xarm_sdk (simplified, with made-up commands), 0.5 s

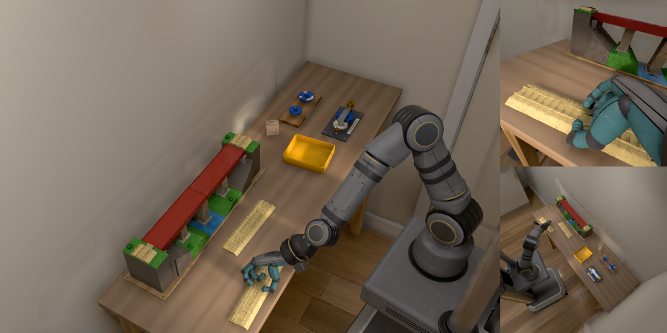R 360 378 6, -9 56 -82, 98 20 2, 13, tips 14 21 90, 14 58 91, 5 36 63. Base. Camera -55 897 1095, 45 -54 -71, -78 -62 -2
arm.set_servo_cartesian([360.2, 378.4, 5.9, 178.3, -34.5, 102.4])
arm.set_gripper_position(142)
arm.move_thumb(13.9, 21.0, 90.4)
arm.move_index(14.3, 57.7, 91.4)
arm.move_middle(5.3, 36.5, 62.8)
base.move(0.0, 0.0, 0.0)

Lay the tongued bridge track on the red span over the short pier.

arm.set_servo_cartesian([360.3, 378.5, 5.7, 178.3, -34.5, 102.4])
arm.set_gripper_position(78)
arm.move_thumb(14.8, 23.1, 90.5)
arm.move_index(15.0, 52.3, 91.6)
arm.move_middle(5.3, 36.9, 62.6)
base.move(-0.1, 0.1, 0.0)
